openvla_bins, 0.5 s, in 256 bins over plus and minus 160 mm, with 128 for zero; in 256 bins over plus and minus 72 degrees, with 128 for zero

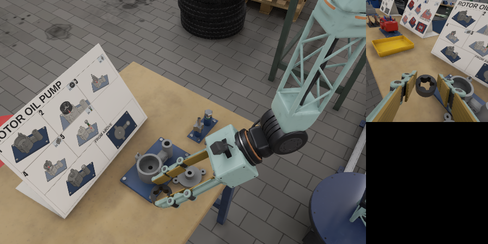R -49 177 838, -82 47 33, -18 -76 62, 56. Camera 862, 0 -63 -77

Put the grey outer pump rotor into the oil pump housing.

106 69 145 128 133 134 68
